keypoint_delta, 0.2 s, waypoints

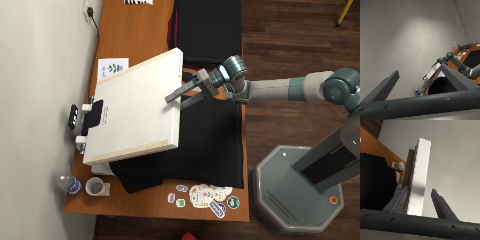R 3 1060 534, -84 40 -36, -44 -90 1, 68. L 460 720 97, -77 7 64, 61 38 69, 128. Camera 1516, 2 91 40, 100 -3 0

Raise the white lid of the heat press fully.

R450441498502504509500516510 L500500501500499500500499500
